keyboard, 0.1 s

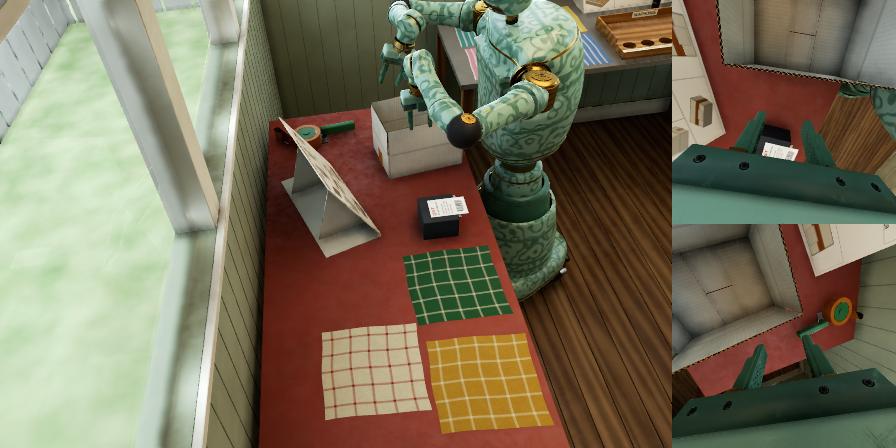R 67 1088 1799, -37 93 -2, -92 -37 -12, 50. L 147 1107 1556, 1 100 1, 99 -1 12, 50. Base. Camera 1353, -8 70 71, 99 11 0

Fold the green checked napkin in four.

B 0 3 0.0
